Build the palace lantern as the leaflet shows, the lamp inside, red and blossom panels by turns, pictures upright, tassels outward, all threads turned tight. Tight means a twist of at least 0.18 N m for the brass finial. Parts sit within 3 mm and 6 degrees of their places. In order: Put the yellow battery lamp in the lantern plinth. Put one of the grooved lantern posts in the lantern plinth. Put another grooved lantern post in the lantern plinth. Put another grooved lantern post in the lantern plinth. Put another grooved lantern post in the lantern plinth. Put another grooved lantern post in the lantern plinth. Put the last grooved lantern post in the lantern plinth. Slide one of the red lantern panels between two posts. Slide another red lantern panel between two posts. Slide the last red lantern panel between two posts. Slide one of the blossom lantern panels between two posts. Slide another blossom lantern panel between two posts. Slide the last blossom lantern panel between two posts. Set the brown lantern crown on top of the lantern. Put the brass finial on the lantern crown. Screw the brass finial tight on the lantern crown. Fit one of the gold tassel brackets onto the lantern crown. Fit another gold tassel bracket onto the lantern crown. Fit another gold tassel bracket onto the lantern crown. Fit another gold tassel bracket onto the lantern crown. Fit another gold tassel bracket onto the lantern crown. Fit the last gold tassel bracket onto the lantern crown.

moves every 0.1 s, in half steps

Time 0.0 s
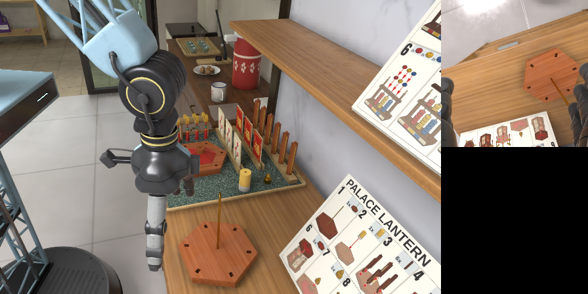C535 R478616358500600500508500600153t500408676i530590678m500590678r470590678e400463374

hold
Ri500503499r500503499
Ri500513494r500513494
Ri500520490r500520490
Ri500527483r500527483
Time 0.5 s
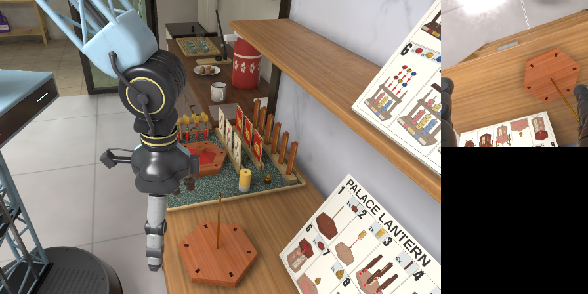C535 R478616358500600500508500600153t500408676i530606671m500590678r470606671e400463374

Ri500521485r500521485
Ri500513490r500513490
Ri500507494r500507494
hold
hold
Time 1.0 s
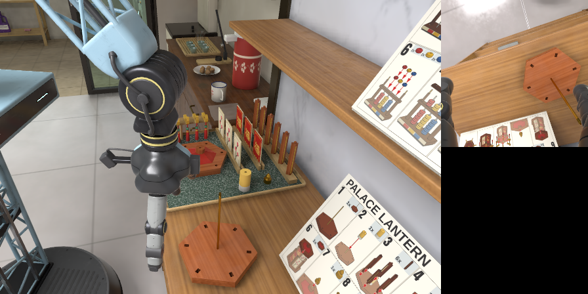C535 R478616358500600500508500600153t500407676i530624657m500590678r470624657e400463374

B500500502
B500500506
B500500512
B500500518
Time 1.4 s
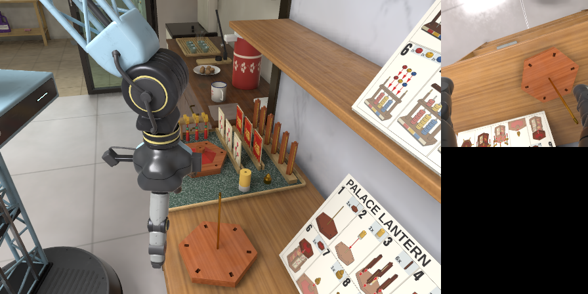C535 R479616360500600500507500600153t500407676i530625657m500590678r470625657e401463375

B500500524
R500500502 B500500530
B500500536
B500500541
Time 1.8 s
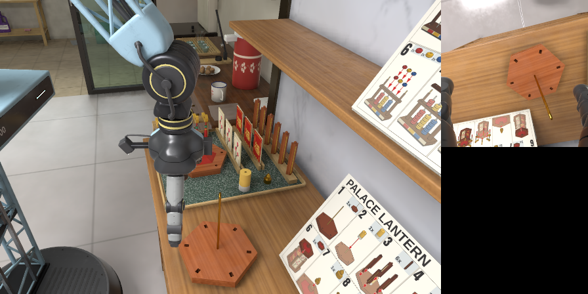C535 R484616373500600500499500600153t500407676i530625657m500590678r470625657e405463381

B500500546
R500500502 B500500551
B500500556
B500500561
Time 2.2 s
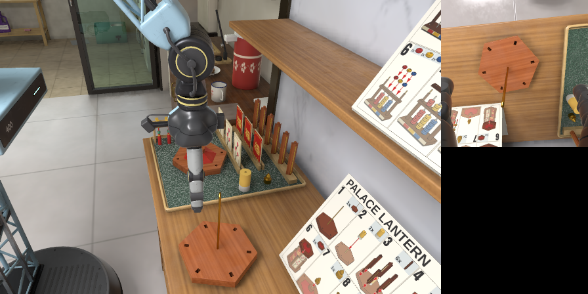C535 R490616396500600500484500599153t500407676i530625657m500590678r470625657e410463392

B500500565
B500500569
B500500572
B500500575
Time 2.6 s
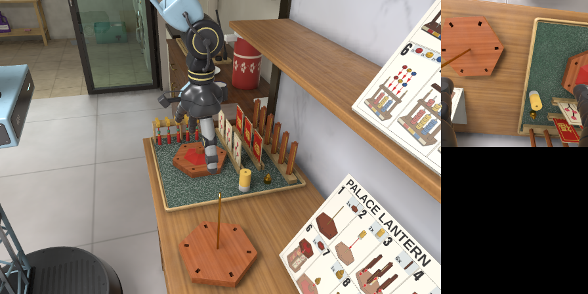C535 R492616427500600500465500594153t500407676i530625657m500590678r470625657e415463408

B500500577
B500500580
B500500582
R498498502 B500500583
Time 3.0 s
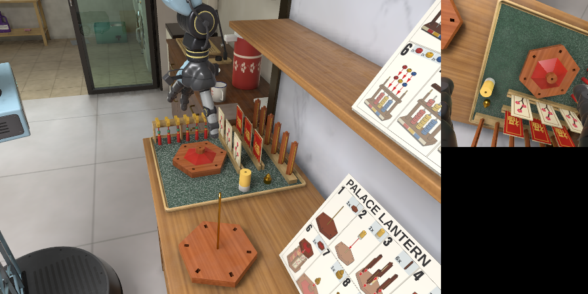C535 R487616464500600500444500583153t500407676i530625657m500590678r470625657e417463428

B500500584
B500500585
B500500585
B500500584
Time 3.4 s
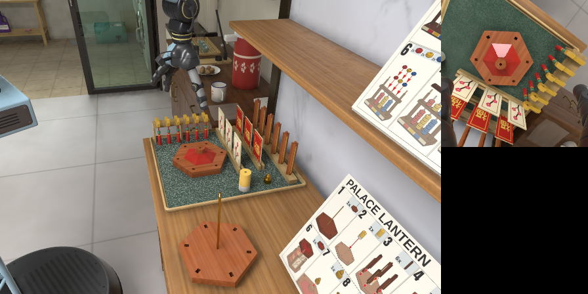C535 R475616496500600500428500569153t500407676i530625657m500590678r470625657e413463448

B500500583
B500500582
B500500580
B500500578
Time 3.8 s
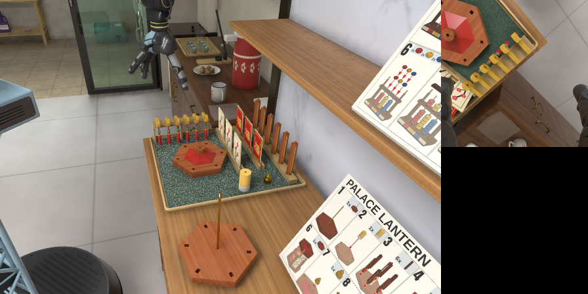C535 R451616531500600500412500548153t500407676i530625657m500590678r470625657e405463466

B500500575
B500500572
R502500500 B500500569
B500500565
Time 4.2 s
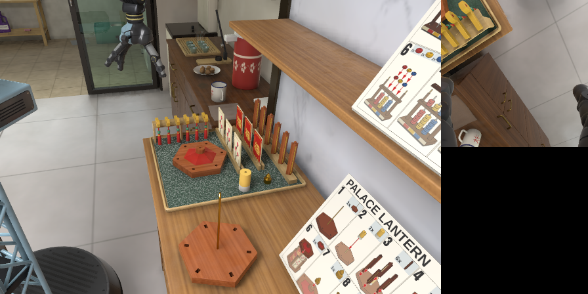C535 R425616554500600500404500528153t500407676i530625657m500590678r470625657e394463481

B500500561
B500500557
R500500498 B500500552
B500500547
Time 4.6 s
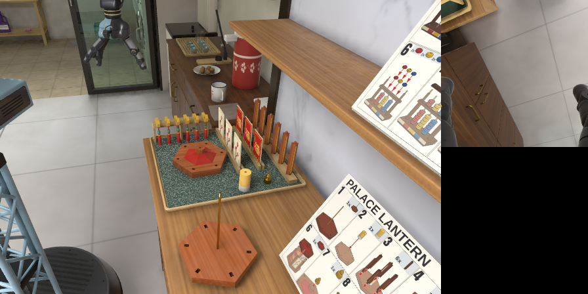C535 R402616568500600500401500512153t500407676i530625657m500590678r470625657e384463490

B500500542
R502500500 B500500536
B500500530
B500500525
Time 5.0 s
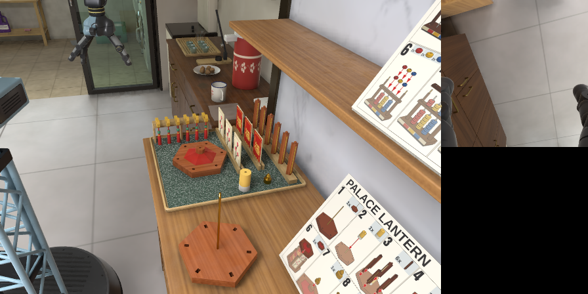C535 R387616574500600500400500501153t500407676i530625657m500590678r470625657e376463495

B500500519
B500500513
R502500500 B500500506
B496500500
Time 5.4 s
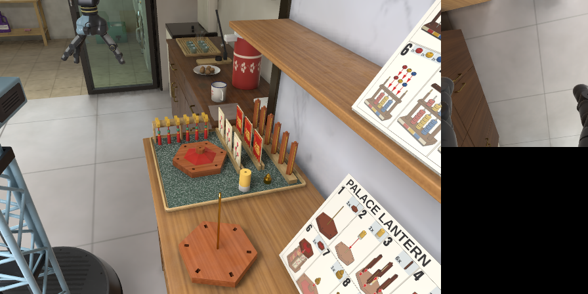C535 R380616576500600500400500496153t500407676i530625657m500590678r470625657e373463497

B486500493
B473500486
R501496494 B460501478
R503498495 B450501472
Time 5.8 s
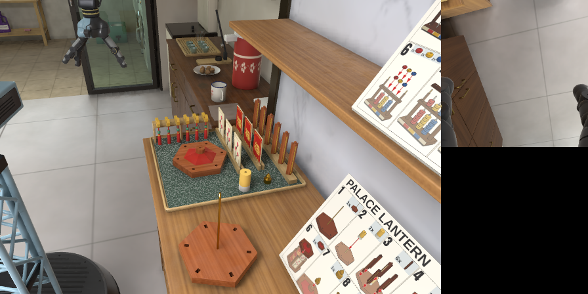C535 R386616565500600500400500500153t500407676i530625657m500590678r470625657e376463486

B442502469
B436502467
B434502467
B436502468
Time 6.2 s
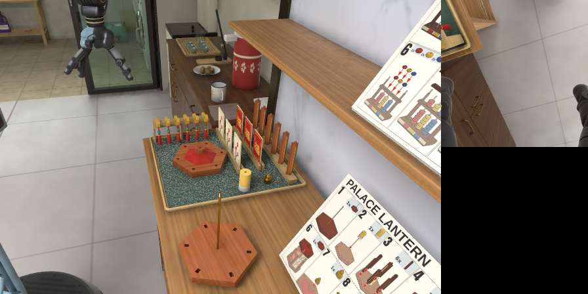C535 R399616533500600500400500509153t500407676i530625657m500590678r470625657e382463455

B441502470
R500500502 B449501474
B460501480
B473501486
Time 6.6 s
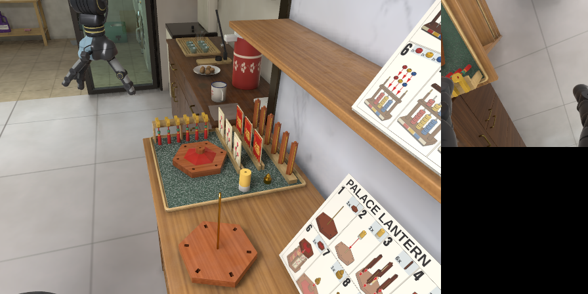C535 R407616506500600501401500517153t500407676i530625657m500590678r470625657e384463430

R499502504 B487500493
B497500495
B500500486
B500500472
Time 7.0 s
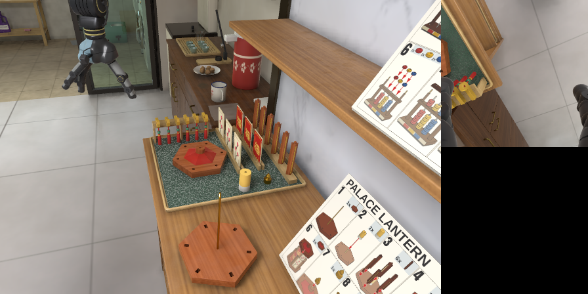C535 R410616501500600500402500520153t500407676i530625657m500590678r470625657e385463425

B500500459
R504500497 B501500449
B501500440
R502500498 B500500433
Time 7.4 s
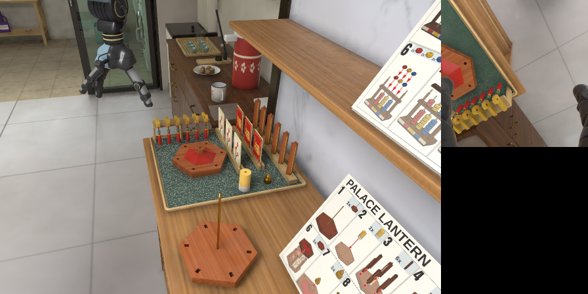C535 R429616488500600500406500533153t500407676i530625657m500590678r470625657e393463417

B500500428
B500500426
R500500500 B500500425
B500500427
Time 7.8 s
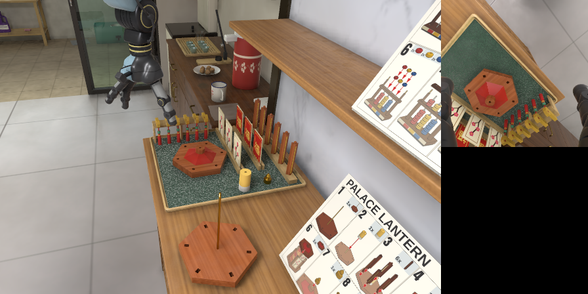C535 R453616464500600500415500552153t500407676i530625657m500590678r470625657e403463402

B500500431
B500500438
B500500446
B500500457
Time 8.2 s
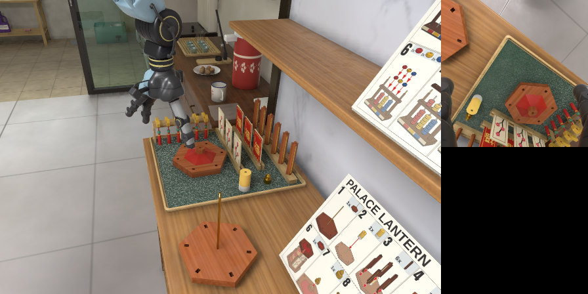C535 R469616439500600500426500567153t500407676i530625657m500590678r470625657e409463387

R498500502 B500500468
B500500481
hold
R498500502
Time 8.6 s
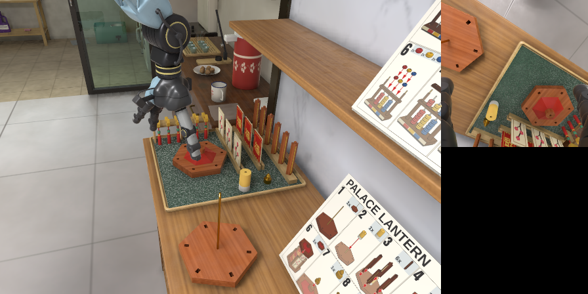C535 R473616430500600500430500572153t500407676i530625657m500590678r470625657e410463382

hold
hold
hold
hold
hold
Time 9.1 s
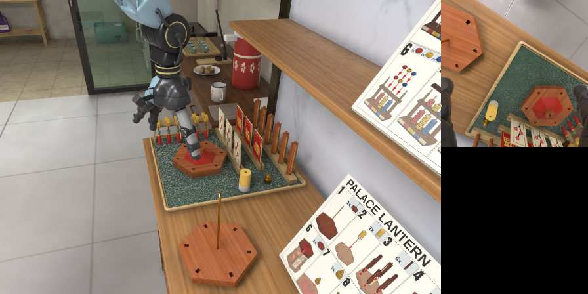C535 R473616430500600500430500572153t500407676i530625657m500590678r470625657e410463382

R500498500e493504497
Re489508496
Re487512496
Re485514495
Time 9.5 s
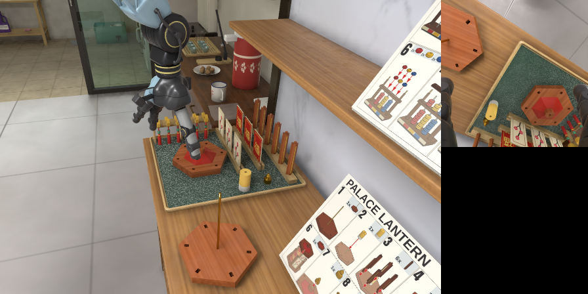C535 R473616430500600500430500572153t500407676i530625657m500590678r470625657e408464382

Re483518495
Re479520494
R500498500e477522494
Re476526492
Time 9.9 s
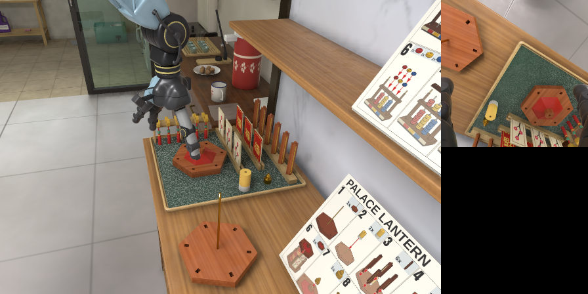C535 R473616430500600500430500572153t500407676i530625657m500590678r470625657e404468381

Re474528493
Re475530494
Re475530494
Re475530496
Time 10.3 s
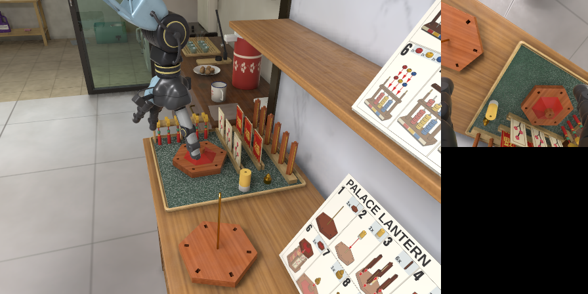C535 R473616430501600500430500572153t500407676i530625657m500590678r470625657e398474379

Re477530496
Re477530496
R502500500e479532496
Re479532498
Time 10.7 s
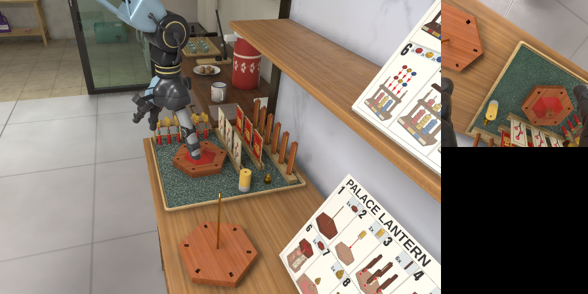C535 R473616430500600500430500572153t500407676i530625657m500590678r470625657e394481378

Re477532498
Re481528497
Re486524499
Re488520500
